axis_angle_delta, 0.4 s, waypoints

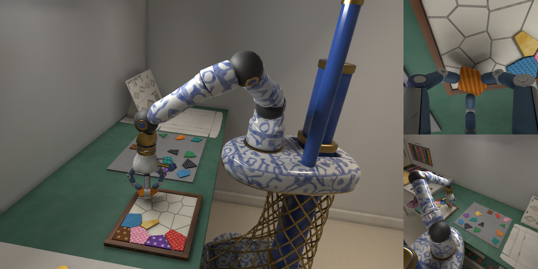R 510 190 42, -1 1 -100, 81 58 -1, 42, tips 0 -30 133, 25 14 133, -24 13 132. Base. Camera 458 964 594, -13 -91 -40, -99 11 9

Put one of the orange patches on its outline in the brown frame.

position: -3.3 11.1 -0.9; rotation: 0.11 0.44 0.89 0.9; gripper: 2.7; thumb: 0.0 0.3 -0.1; index: -0.5 -0.2 -0.2; middle: 0.4 -0.2 -0.2
base: 0.0 0.0 0.0
